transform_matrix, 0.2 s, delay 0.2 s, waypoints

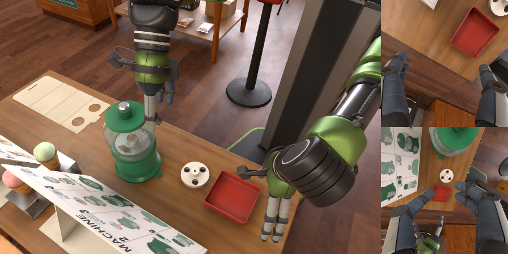R 669 -27 1118, -12 -9 -99, -81 -57 15, 36, tips 0 -27 146, 12 26 147, -12 26 147. L 594 228 964, 6 -1 -100, -73 -69 -4, 126, tips 0 75 145, 12 -74 147, -12 -74 147. Base. Camera 892 307 1502, -45 -49 -75, -74 68 0
right matrix: 0.581 -0.806 -0.116 0.669 -0.814 -0.573 -0.091 -0.027 0.007 0.147 -0.989 1.118; gripper: 0.036; thumb: 0.000 -0.027 0.146; index: 0.012 0.026 0.147; middle: -0.012 0.026 0.147
left matrix: 0.683 -0.727 0.061 0.594 -0.728 -0.685 -0.010 0.228 0.049 -0.038 -0.998 0.964; gripper: 0.126; thumb: 0.000 0.075 0.145; index: 0.012 -0.074 0.147; middle: -0.012 -0.074 0.147
base: 0.000 0.000 0.000

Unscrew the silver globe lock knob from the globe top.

right matrix: 0.580 -0.806 -0.118 0.670 -0.815 -0.574 -0.084 -0.037 0.000 0.144 -0.990 1.117; gripper: 0.037; thumb: 0.000 -0.028 0.146; index: 0.012 0.027 0.147; middle: -0.012 0.027 0.147
left matrix: 0.683 -0.728 0.061 0.595 -0.729 -0.684 -0.002 0.219 0.043 -0.043 -0.998 0.965
base: 0.013 -0.087 -0.002
